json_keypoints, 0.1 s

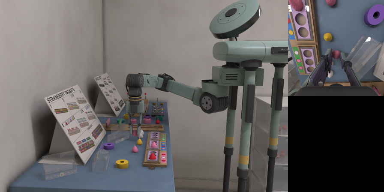R 620 79 55, 0 0 -100, 100 0 0, 22. Base. Camera 491 1388 447, 6 -98 -16, -100 -7 1
{"arm": {"points": [619.4, 78.6, 175.2, 598.3, 79.0, 55.1, 640.8, 79.0, 55.2]}, "base": [0.0, 0.0, 0.000]}

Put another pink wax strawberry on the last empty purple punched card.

{"arm": {"points": [600.8, 64.8, 202.2, 581.8, 65.2, 82.2, 619.7, 65.2, 82.2]}, "base": [0.0, -0.1, 0.000]}
